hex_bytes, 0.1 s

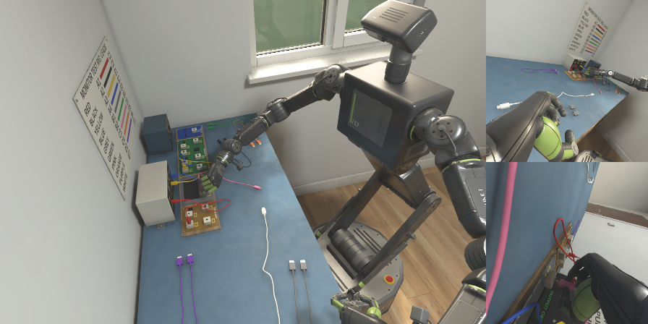R -252 846 846, -88 44 -19, 21 0 -98, 2, tips 19 34 107, 18 57 109, 7 46 62, -11 43 56, -22 42 51. L 214 762 352, 14 50 85, 99 0 -16, 16, tips 17 -25 106, 17 -68 108, 6 -44 74, -10 -40 66, -22 -39 60. Base. Camera 898, -6 65 76, 100 9 0

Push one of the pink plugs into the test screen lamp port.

816803815800800800FFF800800800800800800800800800800800800800800800800800800800800800D5A800800800800800800800800800800800800800800800800800800
